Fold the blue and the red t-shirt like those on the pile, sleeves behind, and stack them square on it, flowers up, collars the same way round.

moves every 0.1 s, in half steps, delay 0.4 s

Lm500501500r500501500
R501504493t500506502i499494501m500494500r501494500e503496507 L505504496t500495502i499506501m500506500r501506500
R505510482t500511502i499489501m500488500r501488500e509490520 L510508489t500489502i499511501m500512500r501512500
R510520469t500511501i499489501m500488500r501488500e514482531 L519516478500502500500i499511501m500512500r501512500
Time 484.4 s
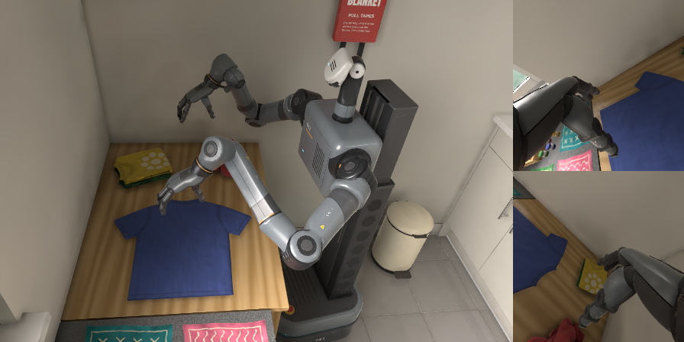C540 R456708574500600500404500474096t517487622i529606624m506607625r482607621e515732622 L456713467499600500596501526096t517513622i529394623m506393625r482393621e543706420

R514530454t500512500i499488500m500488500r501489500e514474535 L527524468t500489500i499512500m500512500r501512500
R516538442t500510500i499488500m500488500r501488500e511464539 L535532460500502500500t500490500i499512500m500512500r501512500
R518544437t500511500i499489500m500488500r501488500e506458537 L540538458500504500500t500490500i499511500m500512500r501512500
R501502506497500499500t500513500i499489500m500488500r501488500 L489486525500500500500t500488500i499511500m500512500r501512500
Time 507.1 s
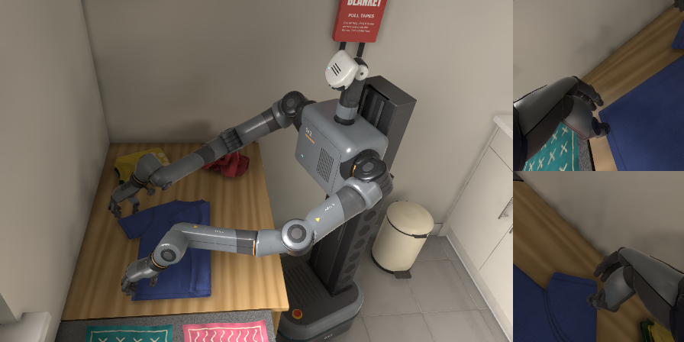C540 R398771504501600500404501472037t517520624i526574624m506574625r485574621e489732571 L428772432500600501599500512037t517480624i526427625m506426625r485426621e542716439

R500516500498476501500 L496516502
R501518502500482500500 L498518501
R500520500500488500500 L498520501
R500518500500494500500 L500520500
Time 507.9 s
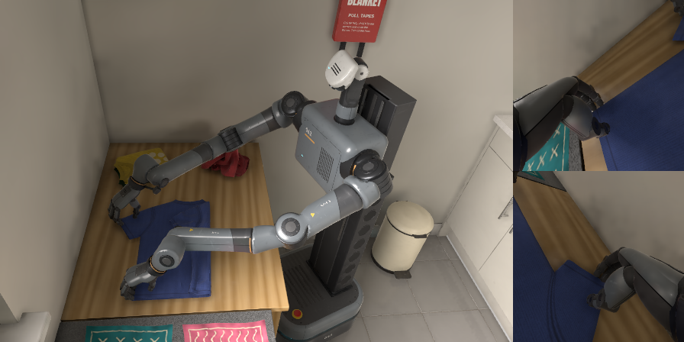C540 R398779504500600500418500443037t517520624i526574624m506574625r485574621e489731573 L426779432500600501599500512037t517480624i526427625m506426625r485426621e539716445

R500508500t500501500 L500506500i500499500
hold
Ri500499501
Rt500503500i500498501m500497500r500497500 Lt500497500i500502500m500502500r500502500
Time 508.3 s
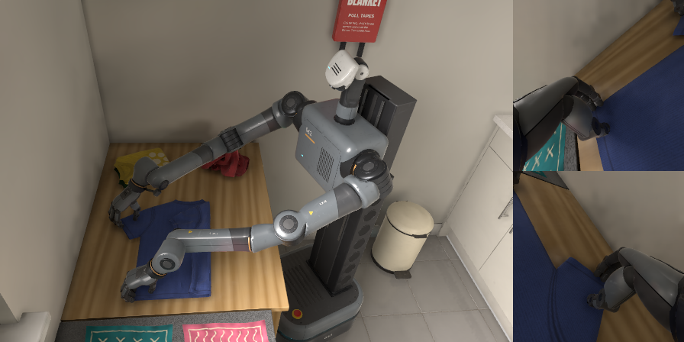C540 R398781504500600500419500442037t517520624i526574624m506574625r485574621e489732573 L426781432500600500599500512036t517480624i526428625m506427624r485426621e537716447

R503506503t500505500i500496500m500495500r500495500 L504506500t500495500i500504500m500504500r500504500
R506508504t500505500i499494500 L507506501r500504500
R507508506t500505500i499493500m500495500r500495500 L509506500t500495500i500505500m500504500r500504500
R508508507t500504500m500495500r500495500 L511506500t500495500i500505500m500504500r500504500
R508508507t500504500i499494500m500495500r500495500 L509506500t500496500m500504500r500504500
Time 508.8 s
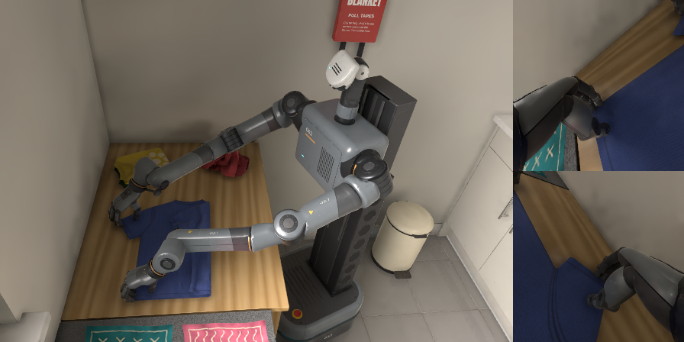C540 R398781504500600500419500442036t517520624i526573625m506573624r485573621e489732573 L426781432500600500599500512036t517480624i526428625m506427624r485427621e537716448

R508508507t500504500i499493499m500495500r500495500 L511506500t500496500i500505500m500504500r500504500
R509508509t500504500i499493499m500495500r500495500 L509506500t500496500i500505500m500504500r500504500
R509508509t500504500i499494500m500495500r500495500 L509506500t500497500i500505500m500504500r500504500
Rt500504500i500495500m500495500r500495500 Lt500497500i500505500m500504500r500504500
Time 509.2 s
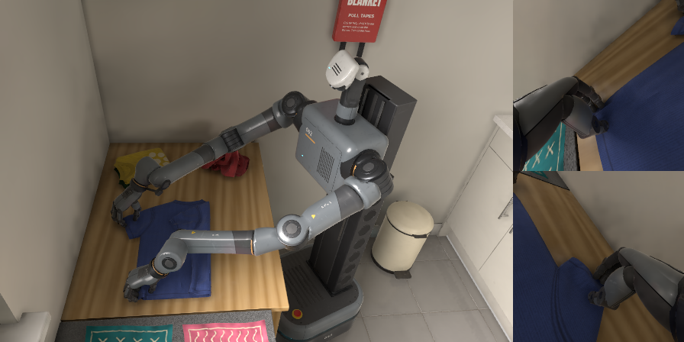C540 R399781504500600499419499442024t517526624i525567625m506567624r486567621e490733575 L428781432500600500599500512025t517473624i525433625m506432624r486432621e540718444

Rt500503500i500495500m500496500r500495500 Lt500496500i500505500m500504500r500504500
Rt500504500i499494500m500495500r500495500 Li500505500m500504500r500504500
Rt500504500i499495500m500495500r500495500 Lt500496500i499506500m500504500r500504500
Rt500505500i499494500m500495500r500495500 Lt500496500i499506500m500504500r500504500
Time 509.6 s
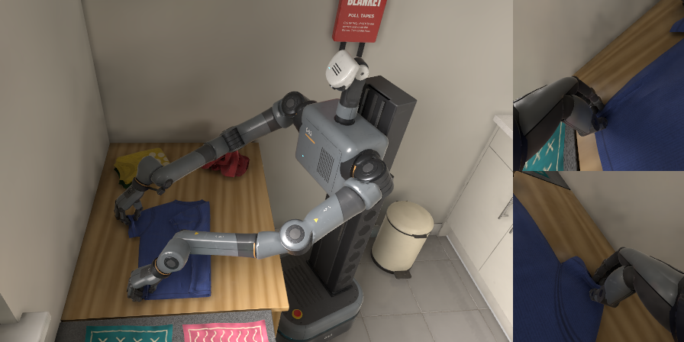C540 R401781506500600499419499442012t517532623i525560625m506560624r486561621e491734577 L430781433500600500599500512014t517468623i525438625m506437624r486437621e543720441

Rt500506500i499493499m500495500r500495500 Lt500495500i499506500m500505500r500504500
Rt500506500m500495500r500494500 Lt500495500i499507499m500505500r500504500
R500508500m500495500 Lt500494500i499507498m500505500r500504500
Rt500512496i499493497m500497498 Lt500493499m500505500r500505500
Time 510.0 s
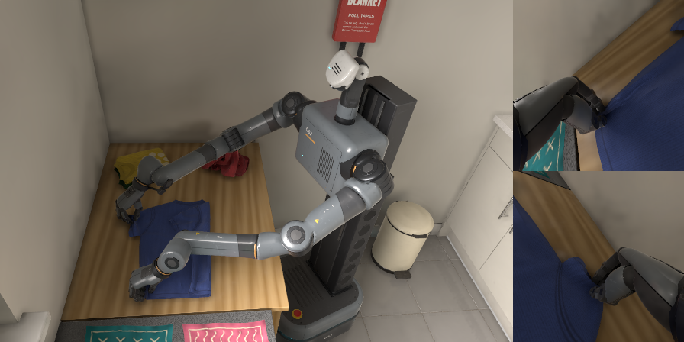C540 R401781506500600499419499442004t517534624i524555625m506555625r487555621e491734577 L430781433500600500599500512006t517465624i524443625m506441624r486441621e543720441

Rt502526490i499485494m500493496 Lt500497499i500504499m500505500r500505500
Rt504537483i498479490m500489494 Lt500494498m500502499r500505500
Rt505539481i498479489 Lt502482494i499510496m500504497
Lt504469488i499517493m500507496
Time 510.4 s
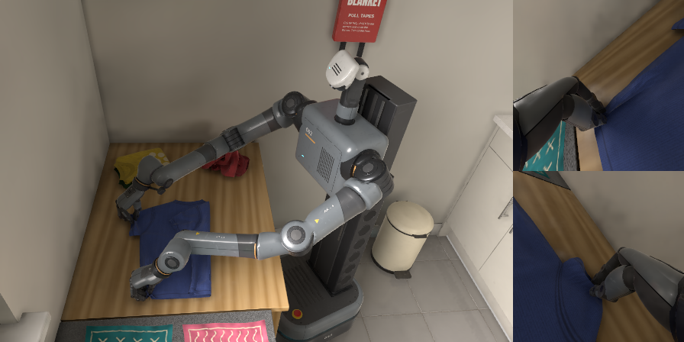C540 R401781506500600500419500442000t517535625i524551625m506552626r487549621e491734577 L430781433500600500599500512000t517463625i524447626m506446625r487446621e543720441

Lt506461481i498522489m500510494
hold
hold
hold
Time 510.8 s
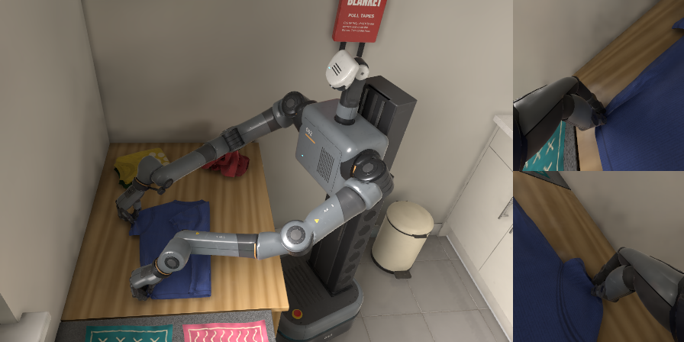C540 R401781506500600500419500442000t515537624i524549625m506551625r487548621e491734577 L430781433500600500599500512000t516463625i524448625m506448625r487452621e543720441

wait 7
R501502502500500500500 L501504497498500501500
R501494502501500502500 L504502498499500503500
R503482501500500504500e499498516 L504496498500500504500
R506470499501500506500 L504490498500500504500
R510464502499500507500i498479490 L504488500499500507500
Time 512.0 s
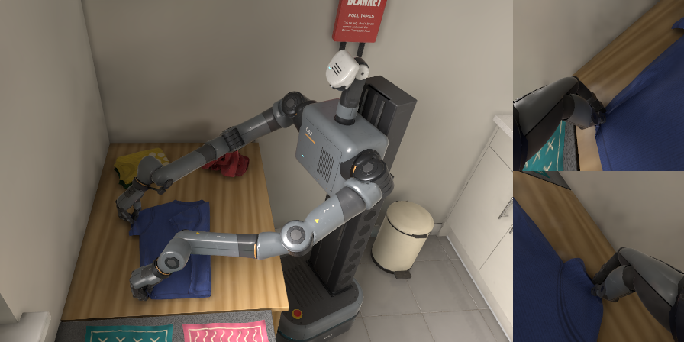C540 R401781506500600500419500442000t515537624i524550625m506551625r487547621e491734577 L430781433500600500599500512000t516460624i524447626m506448625r487452621e543720441

R514462502499500507500 L504486500500500509500
R517462503499500507500 L506484499500500509500
R521462502500500509500 L507486501500500509500e522504477
R526468504500500509500 L509488500500500509500
